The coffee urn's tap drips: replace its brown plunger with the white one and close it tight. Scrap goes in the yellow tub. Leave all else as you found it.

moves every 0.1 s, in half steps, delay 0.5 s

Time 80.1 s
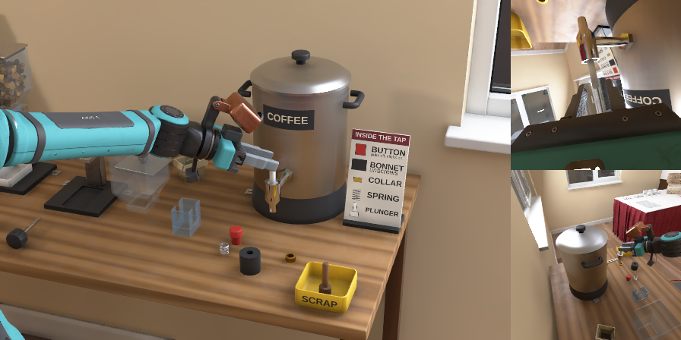C527 R506686618589540520478500598034

R448590486478460534500
R448594484477458535500
R443600483478456536500
R441604484476456537500
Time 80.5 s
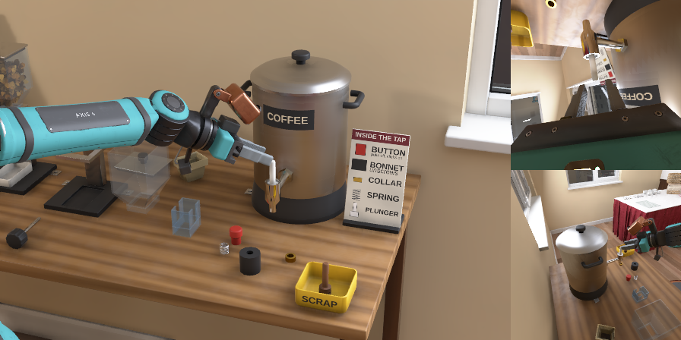C527 R502685616582551527466504594034

R440600483477456538500
R446590483478460534500
R458568486483468528500
R472544490489478518500
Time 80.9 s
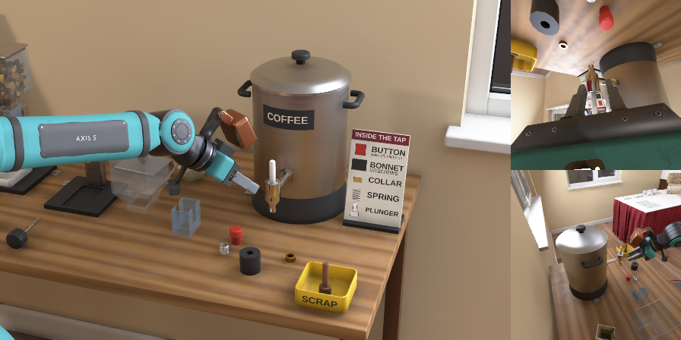C527 R493701614561570536443507582034

R485522494493488511500
R494508495498496504500
hold
hold
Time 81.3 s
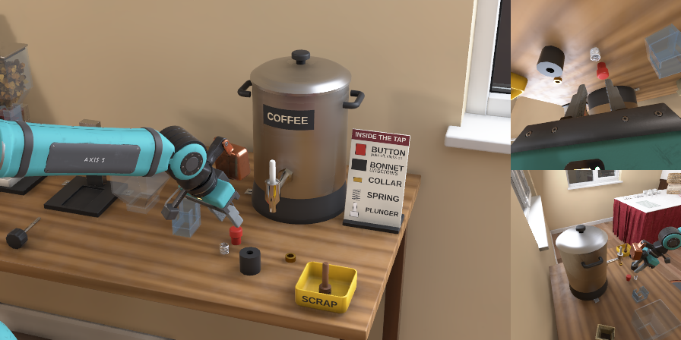C527 R483719611535586538423503564034

hold
R500506500
R502518499
R502534499
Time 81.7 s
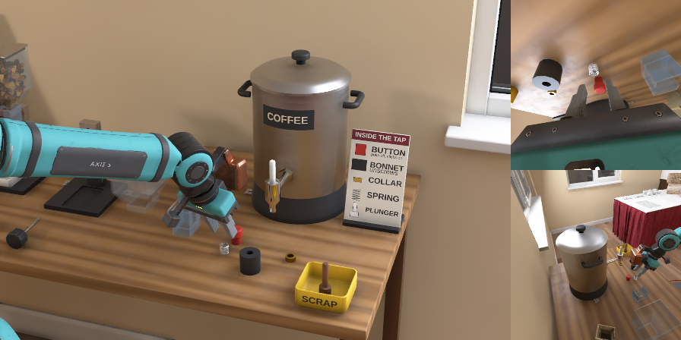C527 R480723610527589537418500558034

R500542497
R499540498
R499530498
R499516498
hold
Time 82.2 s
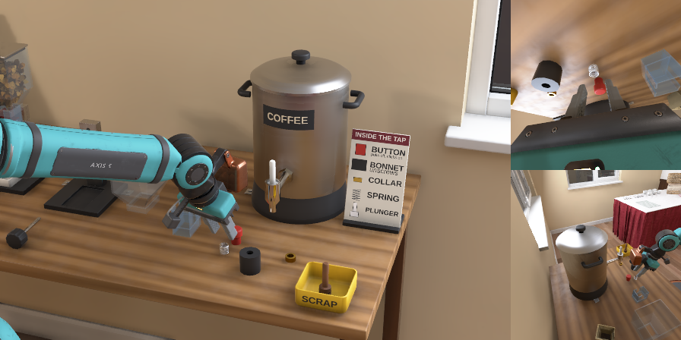C527 R480724610527589537419500558034

hold
hold
R499498498498500501480
hold
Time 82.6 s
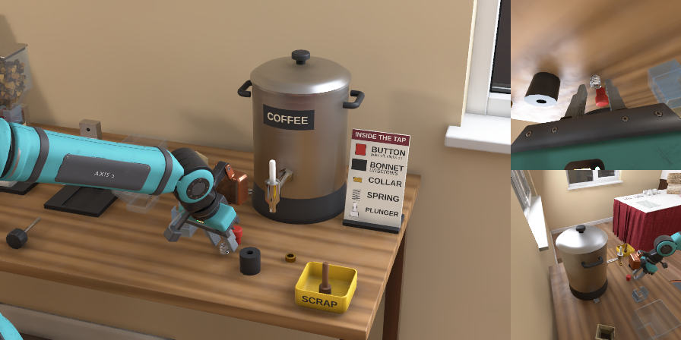C527 R480732610527589537419500558034

hold
hold
hold
hold
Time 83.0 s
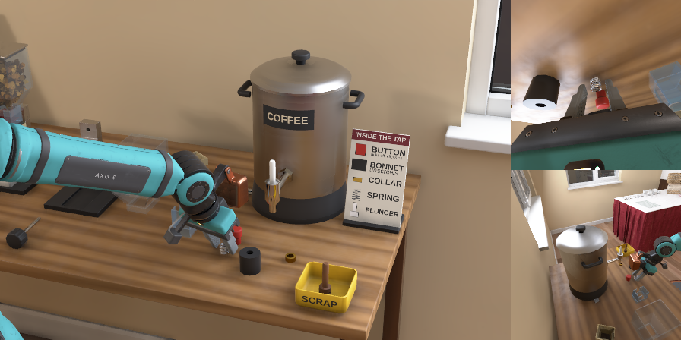C527 R480733610527589537419500558034

R502486499
R502472499
R500446500
R499422498
R499400498
R504386499
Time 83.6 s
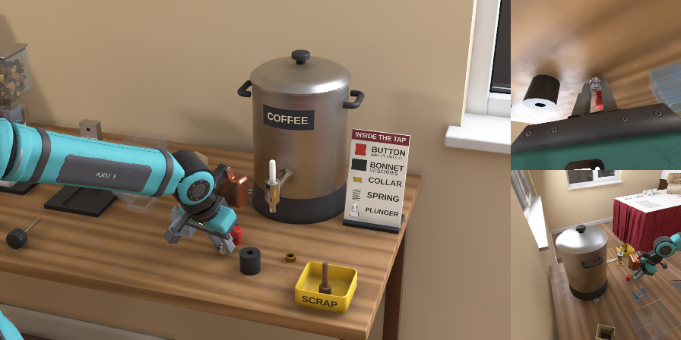C527 R480733610526589536419500558019

R515382504
R529382509
R547390513
R562398517
